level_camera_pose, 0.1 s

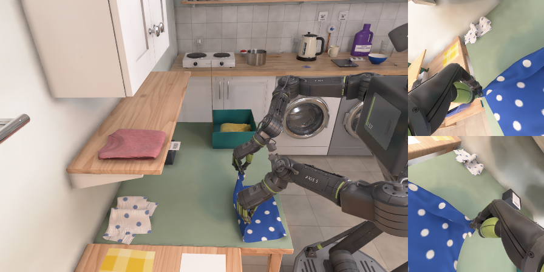R 139 698 890, 0 100 -1, -100 0 0, 0, tips 12 51 121, 21 46 124, 1 53 127, -12 47 122, -28 49 109. L 130 697 655, 0 100 0, 100 0 1, 0, tips 16 -40 125, 21 -51 126, 5 -48 126, -12 -47 122, -27 -49 109. Base. Camera 1625, -1 51 86, 100 3 0
R535675472500600499400500500000t500500500i500500500m500500500r500500500l500500500 L533674414500600500600500501000t500500500i500500500m500500500r500500500l500500500 B500500500

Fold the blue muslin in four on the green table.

R539676473500600499400500499000t507528483i497480489m505485492r500501500 L537676414500600500600500502000t505459477i498524489m500511494l500499500
